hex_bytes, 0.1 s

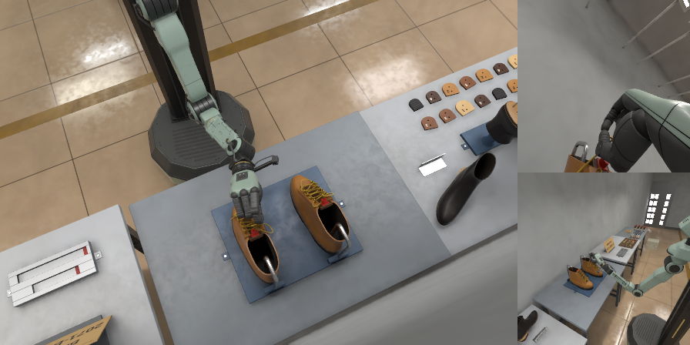R -14 1002 271, 25 28 -93, -14 -94 -32, 0, tips 22 47 129, 25 65 131, 8 54 76, -14 52 67. Camera 1236, -2 92 39, 100 2 0

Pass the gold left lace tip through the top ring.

7BD7EF804800800800FFF800800800800800800800800800800800800
